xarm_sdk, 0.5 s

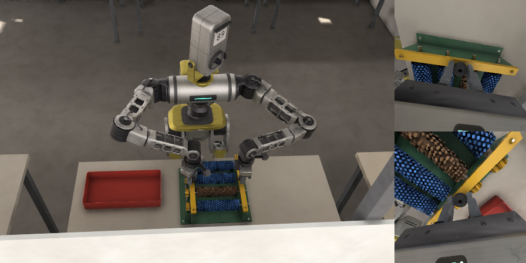R 364 -66 926, 0 0 -100, 79 -62 0, 28. L 374 156 925, 0 0 -100, 99 -11 0, 29. Base. Camera 1327 -186 2346, -65 9 -75, 10 99 3
right.set_servo_cartesian([364.4, -66.3, 926.5, 179.9, 0.0, 51.8])
right.set_gripper_position(220)
left.set_servo_cartesian([373.6, 156.0, 924.6, 180.0, 0.2, 84.0])
left.set_gripper_position(222)
base.move(0.0, 0.0, 0.0)

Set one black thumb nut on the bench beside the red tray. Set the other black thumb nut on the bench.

right.set_servo_cartesian([391.3, -116.3, 960.2, 179.9, 0.0, 38.2])
right.set_gripper_position(0)
left.set_servo_cartesian([365.1, 193.3, 959.4, 180.0, -0.2, 74.5])
left.set_gripper_position(0)
base.move(-0.1, 0.0, 0.0)
